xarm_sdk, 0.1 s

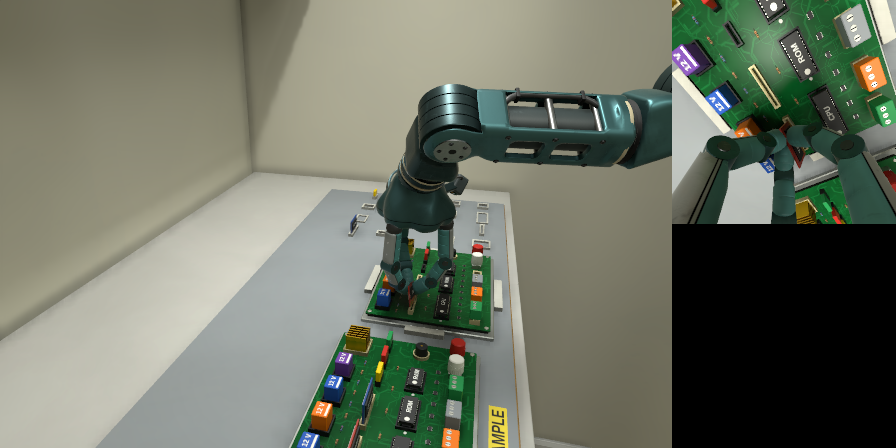R 469 -78 54, 3 -3 -100, -24 97 -3, 0, tips 0 -6 150, 10 6 152, -7 4 151. Base. Camera 561 524 388, 1 -92 -38, -100 -1 0
arm.set_servo_cartesian([469.5, -77.9, 53.5, -178.3, 1.1, -166.3])
arm.set_gripper_position(2)
arm.move_thumb(0.0, -5.9, 150.4)
arm.move_index(10.3, 5.9, 151.7)
arm.move_middle(-6.6, 3.8, 151.4)
base.move(0.0, 0.0, 0.0)

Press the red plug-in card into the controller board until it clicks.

arm.set_servo_cartesian([465.7, -83.7, 38.0, -178.3, 0.3, -166.3])
arm.set_gripper_position(0)
arm.move_thumb(0.0, 0.6, 146.9)
arm.move_index(-5.7, -3.6, 143.2)
arm.move_middle(5.2, -2.9, 144.2)
